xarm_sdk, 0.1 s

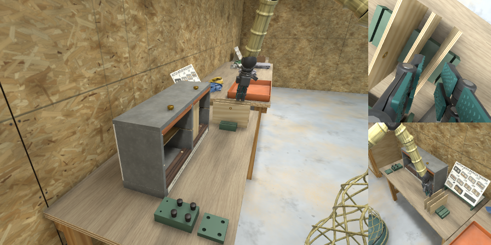R 559 -667 222, 10 -14 -98, -6 99 -15, 26. Base. Camera 700 655 632, 15 -90 -42, -99 -16 -1
arm.set_servo_cartesian([558.8, -666.5, 221.5, -171.3, 5.4, -175.7])
arm.set_gripper_position(197)
base.move(0.0, 0.0, 0.0)

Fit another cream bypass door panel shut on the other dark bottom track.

arm.set_servo_cartesian([606.9, -677.2, 214.9, -176.2, 4.3, -184.1])
